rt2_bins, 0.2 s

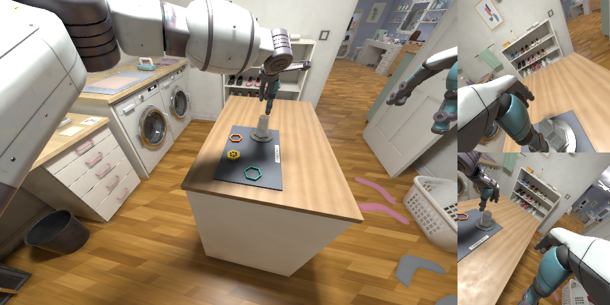R 647 -377 305, 0 0 -100, 100 0 0, 119, tips 21 -14 152, 30 130 154, 6 130 155. L 911 -47 191, 11 -1 -99, -99 -12 -10, 91, tips 22 2 155, 29 -118 156, 5 -102 152. Camera 238 13 472, 74 12 -66, 16 -99 0

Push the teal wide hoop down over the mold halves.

0 128 128 128 128 128 128 0 128 128 128 128 128 128 128 128 128 128 128 128 128 128 128 0 128 130 127 129 124 127 130 123 128
